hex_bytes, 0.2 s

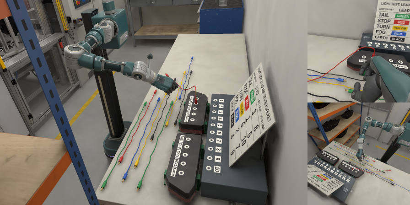R 23 668 1129, 22 84 50, 92 0 -39, 11, tips 18 29 106, 18 66 108, 7 43 74, -10 40 65, -22 39 59. Base. Camera 788, -5 55 83, 100 10 0

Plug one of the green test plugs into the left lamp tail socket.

6F47C39C98837E3751E21800800800800800800800800800800800800800800800800800800
